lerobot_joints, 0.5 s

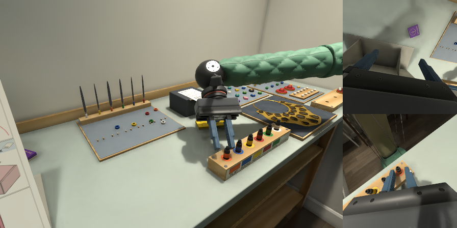R joints 70 53 -84 114 126 -86 -95, 548 -156 65, -68 39 -62, 49 87 2, 26. L joints 91 53 -83 97 91 -98 44, 818 332 237, 0 0 -100, 0 -100 0, 110. Torso joints 621. Base. Camera 297 182 349, 73 -52 -45, -58 -81 -1
{"right_j1.pos": 69.7, "right_j2.pos": 53.1, "right_j3.pos": -84.1, "right_j4.pos": 113.6, "right_j5.pos": 125.9, "right_j6.pos": -86.3, "right_j7.pos": -94.6, "right_grip.pos": 24, "left_j1.pos": 91.1, "left_j2.pos": 52.7, "left_j3.pos": -82.6, "left_j4.pos": 96.8, "left_j5.pos": 91.3, "left_j6.pos": -97.8, "left_j7.pos": 44.2, "left_grip.pos": 100, "t1.pos": 621.1, "forward.pos": 0.0, "left.pos": 0.0, "turn_left.pos": 0.0}

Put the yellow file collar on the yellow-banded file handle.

{"right_j1.pos": 75.3, "right_j2.pos": 47.6, "right_j3.pos": -84.1, "right_j4.pos": 108.9, "right_j5.pos": 112.8, "right_j6.pos": -86.2, "right_j7.pos": -100.1, "right_grip.pos": 24, "left_j1.pos": 91.0, "left_j2.pos": 52.7, "left_j3.pos": -82.6, "left_j4.pos": 96.8, "left_j5.pos": 91.2, "left_j6.pos": -97.7, "left_j7.pos": 44.2, "left_grip.pos": 100, "t1.pos": 622.3, "forward.pos": 0.0, "left.pos": 0.0, "turn_left.pos": 0.0}
